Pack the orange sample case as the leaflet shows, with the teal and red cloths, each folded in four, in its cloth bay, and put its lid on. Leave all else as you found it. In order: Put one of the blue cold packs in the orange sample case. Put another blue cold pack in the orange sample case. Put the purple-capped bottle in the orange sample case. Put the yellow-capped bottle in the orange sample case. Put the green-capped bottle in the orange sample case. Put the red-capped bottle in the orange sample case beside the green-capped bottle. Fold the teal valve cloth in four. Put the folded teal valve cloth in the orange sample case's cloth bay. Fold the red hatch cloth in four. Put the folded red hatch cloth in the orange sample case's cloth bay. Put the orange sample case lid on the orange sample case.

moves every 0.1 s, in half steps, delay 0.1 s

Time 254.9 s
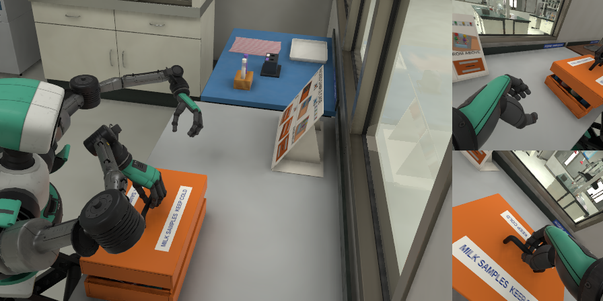C534 R455708497501600498600499503008t516541623i520565625m504562625r488560621l472561609e452653415 L470715601472571435408500540044t515483624i521424625m504424625r488423622l472422609e388683606

hold
hold
hold
R500502504
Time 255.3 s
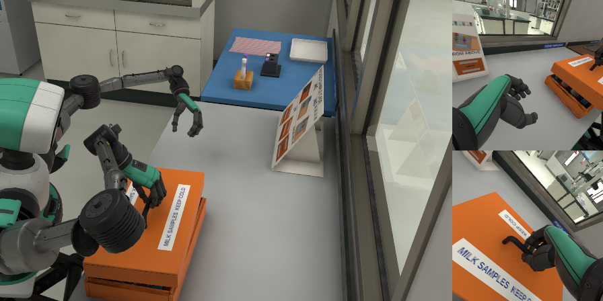C534 R455708497501600498600499503008t515541624i522564625m504562625r488560621l472561609e452653415 L470715601472571435408500540044t515483624i521424625m504424625r488423622l472422609e388683606

R501506507
R501514509497502501500
R501520509496502500500
R500518506
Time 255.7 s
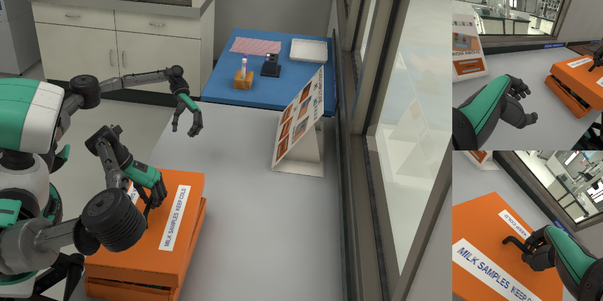C534 R455710498500600497600500502008t515541624i522564625m504562625r488561621l472561609e453654418 L470715601472571435408500540044t515483624i521424625m504424625r488423622l472422609e388683606

R498510504498500499500
R497504501
hold
hold
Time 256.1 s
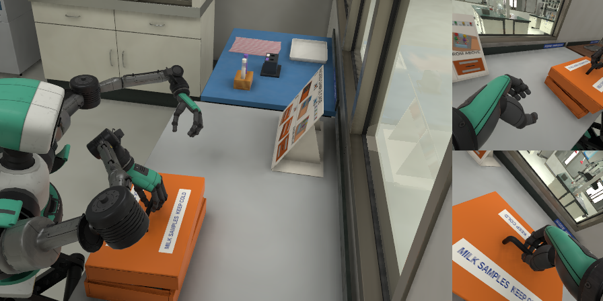C534 R455713499501600495600499502008t515541624i522564625m504562625r488560621l472561609e454655419 L470715601472571435408500540044t515483624i521424625m504424625r488423622l472422609e388683606

hold
R500498500
R500500500
R500504500
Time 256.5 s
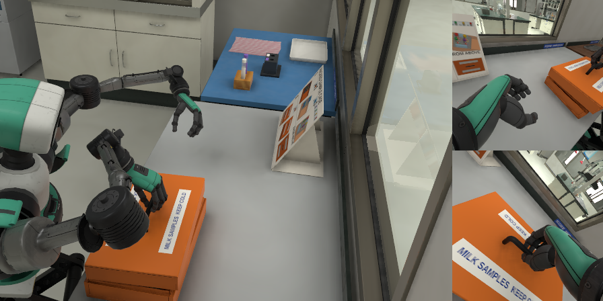C534 R455713499501600495600499502008t515541624i522564625m504562625r488560621l472561609e454655419 L470715601472571435408500540044t515483624i521424625m504424625r488423622l472422609e388683606

R498506499
R499506497
R499504497
R498502495
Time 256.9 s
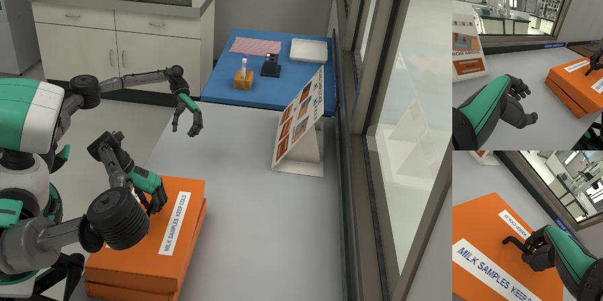C534 R455715499501600495600499502008t515541624i522564625m504562625r488560621l472561609e454656419 L470715601472571435408500540044t515483624i521424625m504424625r488423622l472422609e388683606

R497502492t500522490i499487496m501491496r500496498
R498502490
R498506490502500501500
R499508493
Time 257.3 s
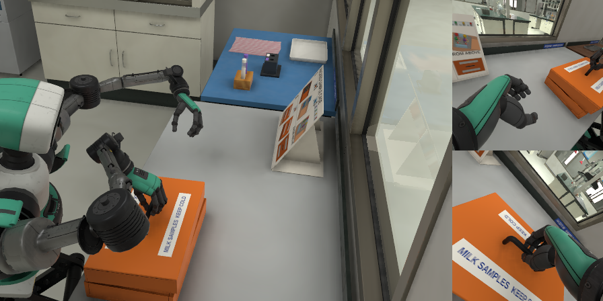C534 R455715498501600496600499502007t515541623i522564625m504562624r487560620l472561609e454656417 L470715601472571435408500540044t515483624i521424625m504424625r488423622l472422609e388683606

R499510493503500499500
R500508496504500500500e499502493
R499506497t501516493m500495498r501496499e498498495
R498506499t501511495i499491497r501496498l500499500
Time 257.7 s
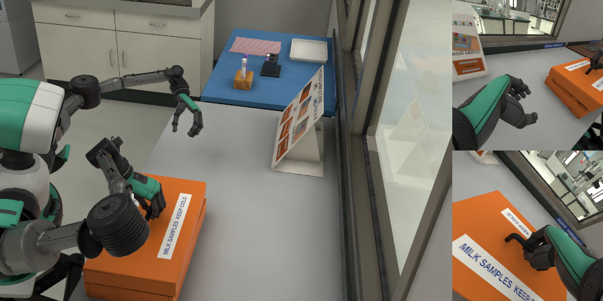C534 R454718497501600498600500502000t514549621i521559623m505557622r488559620l472561609e454657416 L470715601472571435408500540044t515483624i521424625m504424625r488423622l472422609e388684606

R500504500501500498500m500498500
R500504500i499491497r500497499
Rt504518491r500499500l501498500
Ri500493498r500500501l501499500
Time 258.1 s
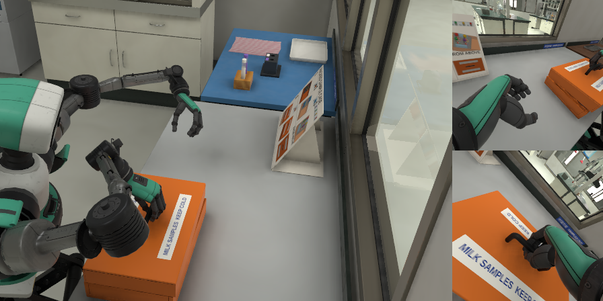C534 R454719497501600498600499502000t514549621i521558623m504556623r488556619l472561609e454657416 L470715601472571435408500540044t515483624i521424625m504424625r488423622l472422609e388683606

R498500499i500492497m500497499r500502502l501498499
Ri499491497l500497499
R500498500r500500501l500498499
R500494500i499490497
R500490500r500498500
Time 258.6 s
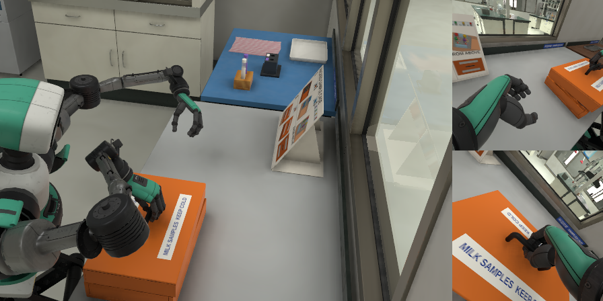C534 R454719497501600498600499503000t515551620i521559624m504556623r488557621l472560609e454657416 L470715601472571435408500540044t515483624i521424625m504424625r488423622l472422609e388683606

R500486500t504517491
R501484503498502499500t503517491r500498499l500499500
R504484506497502501500i499489496m500497499
R503488508497502501500
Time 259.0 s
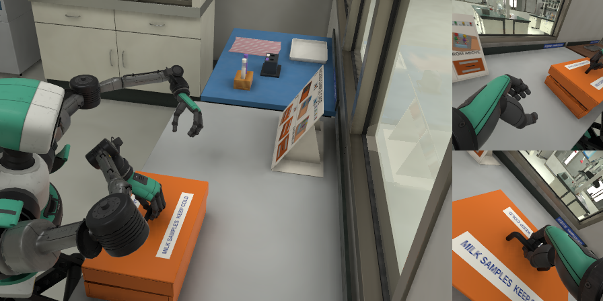C534 R455717497501600497600499502000t515551620i521559624m504556623r488555620l472560609e454656417 L470715600472571435408500540044t515483624i521424625m504424625r488423622l472422609e388683606

R504492506
R503494503498502499500
hold
hold
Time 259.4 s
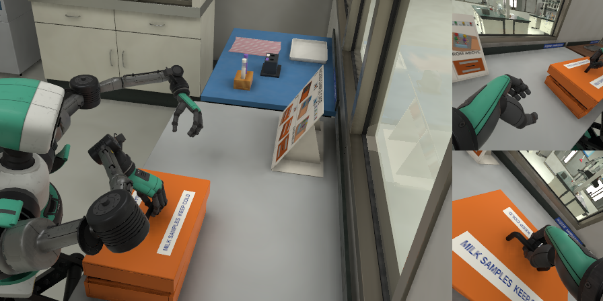C534 R456716498501600496600499501000t515551620i521559624m504556623r488555620l472560609e454656418 L470715601472571435408500540044t515483624i521424625m504424625r488423622l472422609e388683606

hold
hold
hold
R498498499499498502500t503518490
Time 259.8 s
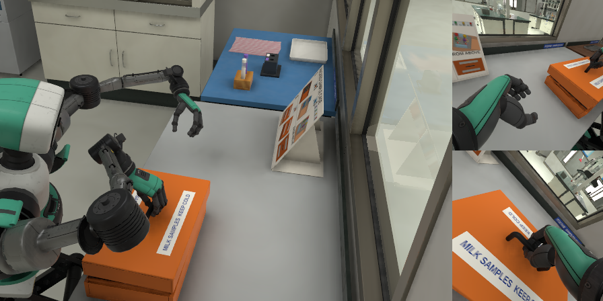C534 R456716498501600496600499501000t515551620i521559624m504556623r488555620l472560609e454656418 L470715601472571435408500540044t515483624i521424625m504424625r488423622l472422609e388683606

R498500499
R498502499498498504500
R496502498498496504500l501498500
hold
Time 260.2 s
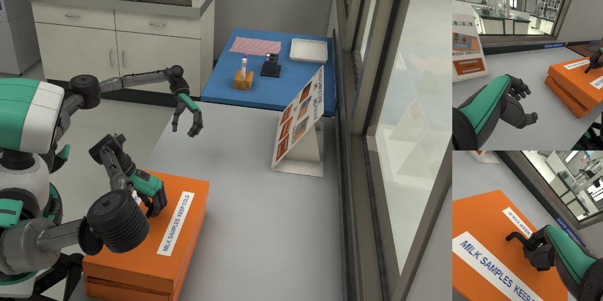C534 R455717498498600495600502502000t515551620i521559624m504556623r488555620l472560609e454656418 L470715601472571435408500540044t515483624i521424625m504424625r488423622l472422609e388683606

hold
hold
Rl500498499
hold
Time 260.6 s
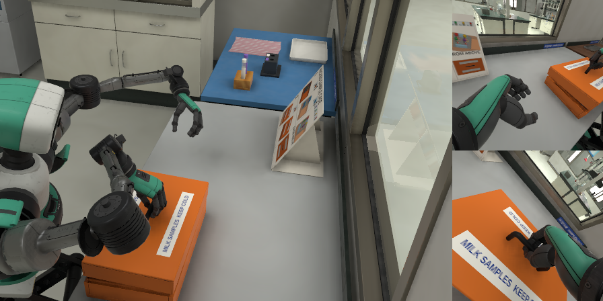C534 R455717498498600495600502503000t515551620i521559624m504556623r488555620l472560610e454657418 L470715601472571435408500540044t515483624i521424625m504424625r488423622l472422609e388683606

hold
hold
R500498500
R502500501498498499500
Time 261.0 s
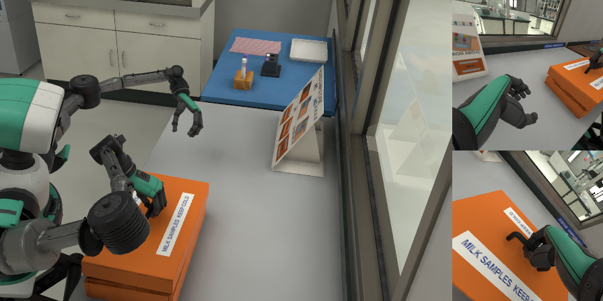C534 R455717498498600495600502503000t515551620i521559624m504556623r488555620l472559609e454657418 L470715601472571435408500540044t515483624i521424625m504424625r488423622l472422609e388683606

R502500501
R503502499
R501504498i500490497
R498504499
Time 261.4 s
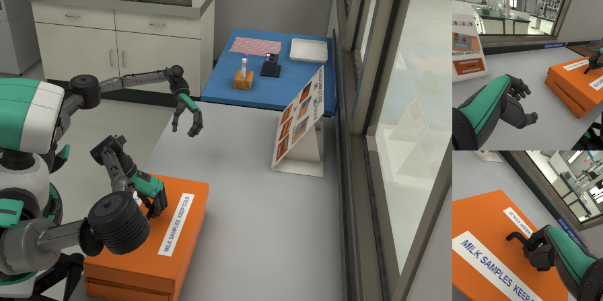C534 R456718498498600494600502504000t515551620i521559624m504556623r488555620l472559609e454657418 L470715601472571435408500540044t515483624i521424625m504424625r488423622l472422609e388683606

R496502498
R493500497i499489496m500496499
R491498496
R492498499
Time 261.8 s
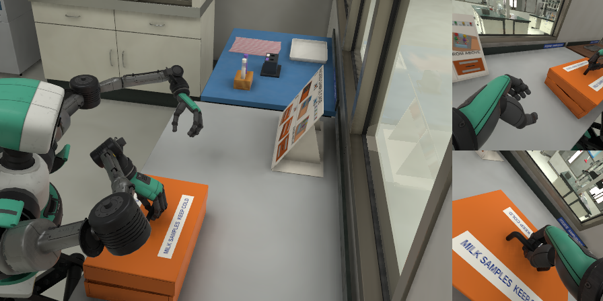C534 R455719498498600494600502504000t515551620i521559624m504556623r488555620l472559609e455657418 L470715601472571435408500540044t515483624i521424625m504424625r488423622l472422609e388683606

R496500498t503519490
R498504499501500498500
R498504499
R496504498502500496500
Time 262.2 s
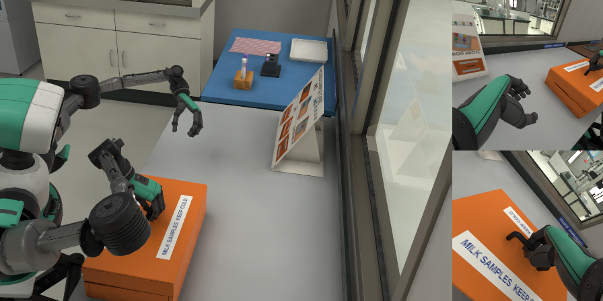C534 R454720497499600495600501504000t515552620i521559624m504555623r488555620l472560609e455658418 L470715601472571435408500540044t515483624i521424625m504424625r488423622l472422609e388683606

R496506498500500494500
R496506498
R498506499499500497500
R498506499
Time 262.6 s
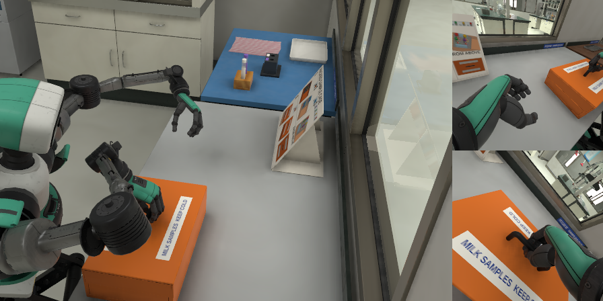C534 R454722498502600495600498504000t515552620i521560624m504555623r488555620l472560609e455658419 L470715601472571435408500540044t515483624i521424625m504424625r488423622l472422609e388683606

R498506499t503517490
Rm501496498
Rt504516491
Ri499488496
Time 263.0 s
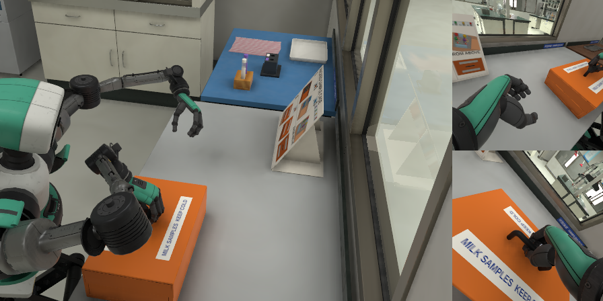C534 R454723497502600495600498504000t515554620i521560625m504555624r488555620l472559609e455658419 L470715601472571435408500540044t515483624i521424625m504424625r488423622l472422609e388683606

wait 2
R498500499
R498502499
hold
R500502500i499486495
R500502500
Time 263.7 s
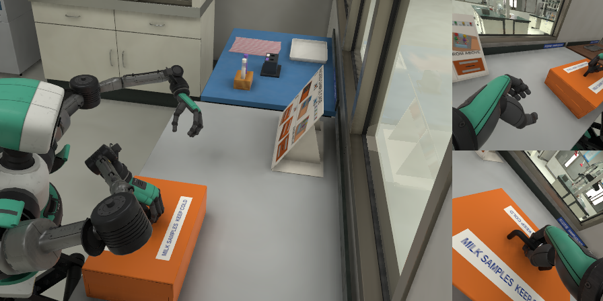C534 R453723497502600495600498504000t515554620i521560625m504555624r488555620l472558609e455658419 L470715601472571435408500540044t515483624i521424625m504424625r488423622l472422609e388683606

hold
hold
R500496500
hold
hold
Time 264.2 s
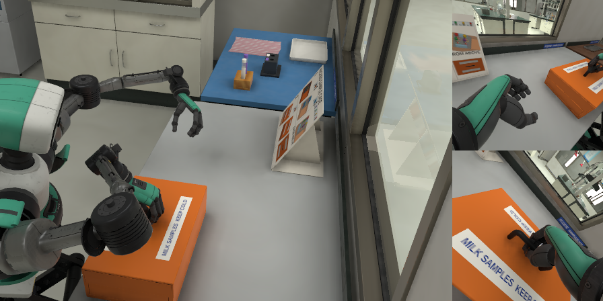C534 R454723497502600495600498504000t515554620i521560625m504555624r488555620l472558609e455658419 L470715601472571435408500540044t515483624i521424625m504424625r488423622l472422609e388683606

hold
R498502499t503513493i499489496
Rt501506497i500495498m500499499
Rt500499500i500501500m500501500
Rt500498499i500502500m500501500r500501500l500501500
Rt500498499i500502500m500502500r500503500l500503500
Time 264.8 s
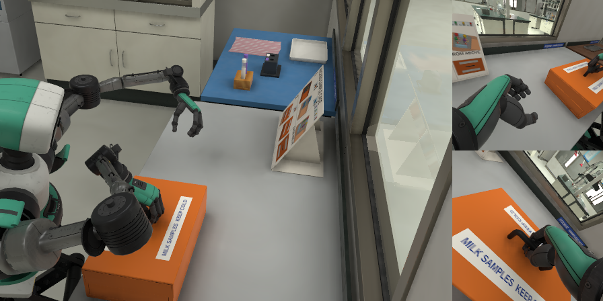C534 R453724497502600495600498504000t515552620i521562625m504556624r488555620l472558609e455659419 L470715601472571435408500540044t515483624i521424625m504424625r488423622l472422609e388683606

Rt500497500i500502500m500503500r500504500l500504500
Rt499483503i500507500m500508501r500509501l500508500
Rt499476504i500513500m500514501r500510501l500510501
Rt500472504i500516500m500517501r500514501l500512501
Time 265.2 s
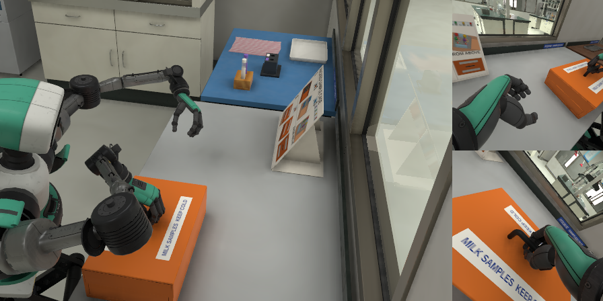C534 R453724497502600495600498504007t515542621i521567625m504562624r488562620l472565609e455659419 L470715601472571435408500540044t515483624i521424625m504424625r488423622l472422609e388683606

Rt500481502i500511500m500512501r500511501l500512500
Rt500489501i500503500r499509501
Ri500498500m500501500
R500498500t500498500i500497500
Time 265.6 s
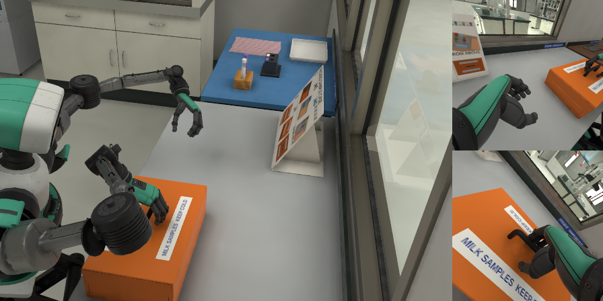C534 R453724497502600495600498504044t514519624i521579625m504577625r488575622l473578609e455659419 L470715601472571435408500540044t515483624i521424625m504424625r488423622l472422609e388683606

R500490500
R500478500
R498454499
R496432498
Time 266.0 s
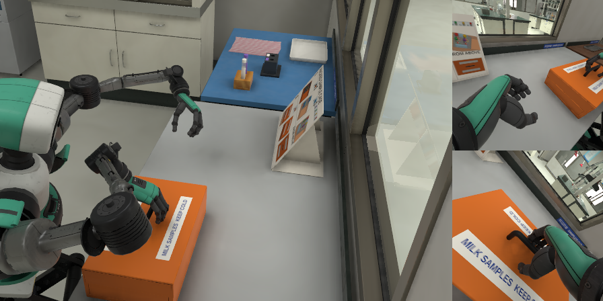C534 R453720497502600495600498504044t514518624i521577625m504576625r487576622l472579609e455657418 L470715601472571435408500540044t515483624i521424625m504424625r488423622l472422609e388683606

R490416498
R484410497e474452489
R476414496e462436488
R467422495e463444491
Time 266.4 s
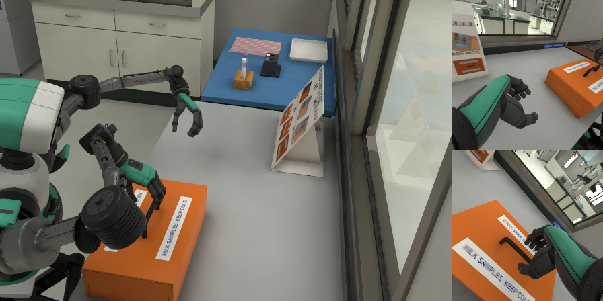C534 R452705497502600495600498504044t514518624i521577625m504576625r487576622l472579609e451651417 L470715601472571435408500540044t515483624i521424625m504424625r488423622l472422609e388683606

R472442495e470460494
R482462497e473464493
R490480498e480474496
Re491490496
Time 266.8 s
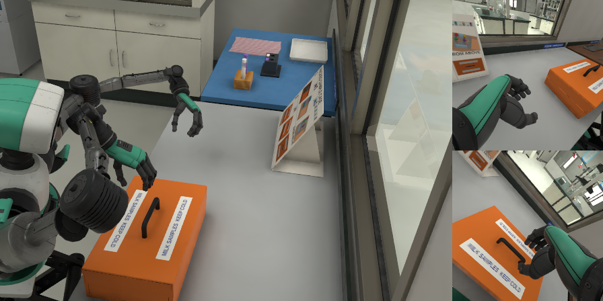C534 R446692496503600495600498504044t514518624i521577625m504576625r487576622l472579609e443639415 L470715601472571435408500540044t515483624i521424625m504424625r488423622l472422609e388683606

hold
hold
hold
hold
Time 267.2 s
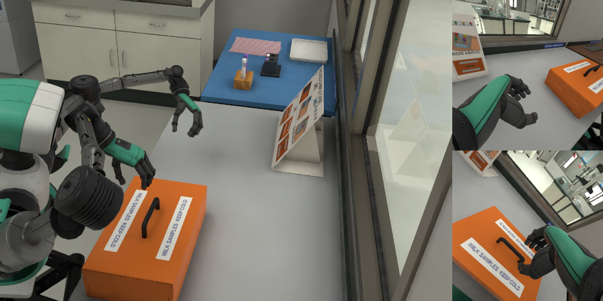C534 R446691496502600495600498504044t514518624i521577625m504576625r487576622l472579609e443639415 L470715601472571435408500540044t515483624i521424625m504424625r488423622l472422609e388684606

hold
hold
hold
hold
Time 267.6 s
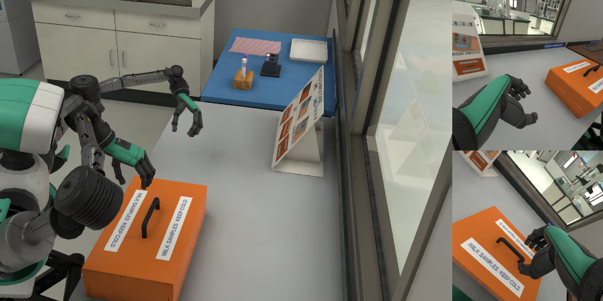C534 R446691496502600495600498504044t514518624i521577625m504576625r487576622l472579609e443639415 L470715601472571435408500540044t515483624i521424625m504424625r488423622l472422609e388684606

hold
hold
hold
hold
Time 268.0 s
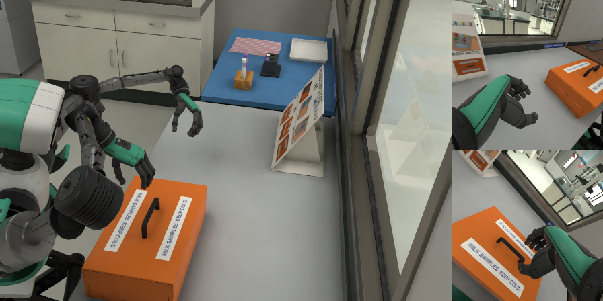C534 R446691496502600495600498504044t514518624i521577625m504576625r487576622l472579609e443639415 L470715601472571435408500540044t515483624i521424625m504424625r488423622l472422609e388684606

hold
hold
hold
hold
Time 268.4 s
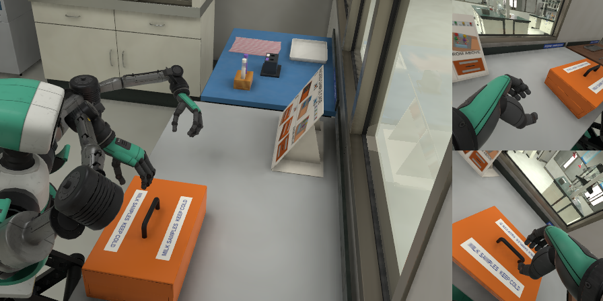C534 R446691496502600495600498504044t514518624i521577625m504576625r487576622l472579609e443639415 L470715601472571435408500540044t515483624i521424625m504424625r488423622l472422609e388684606

done
